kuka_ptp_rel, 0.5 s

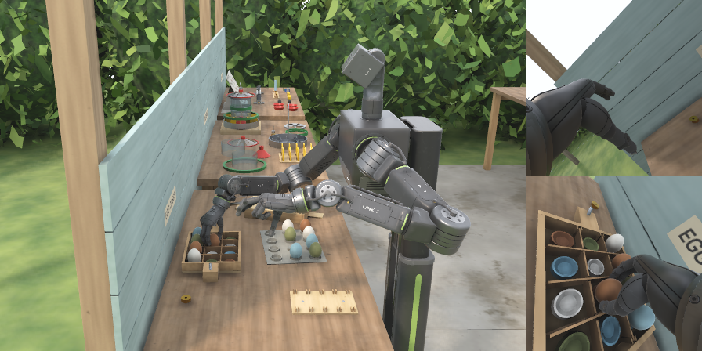R joints 34 21 -38 86 -136 65 168, 562 -76 52, 0 0 -100, 70 71 0, 38, tips 13 13 104, 20 64 105, 5 64 106, -8 36 47, -18 35 42. L joints 125 122 -116 136 61 -36 20, 420 401 321, 57 -5 -82, -81 7 -57, 81, tips 13 11 103, 20 -89 104, 5 -90 105, -8 -34 56, -18 -32 50. Torso joints 786. Base. Camera 437 1704 882, -3 -95 -32, -100 3 0

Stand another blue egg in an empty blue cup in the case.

R: PTP_REL {A1 1.49, A2 3.40, A3 1.06, A4 11.46, A5 6.16, A6 9.24, A7 -1.01}
R: GRIP(49.7)
R: SET_thumb({thumb_x -0.2, thumb_y -7.1, thumb_z 0.2})
R: SET_index({index_x 0.0, index_y 6.7, index_z 0.2})
R: SET_middle({middle_x 0.0, middle_y 7.5, middle_z 0.1})
R: SET_ring({ring_x 0.2, ring_y -0.3, ring_z 4.3})
R: SET_little({little_x 0.7, little_y -2.3, little_z 5.6})
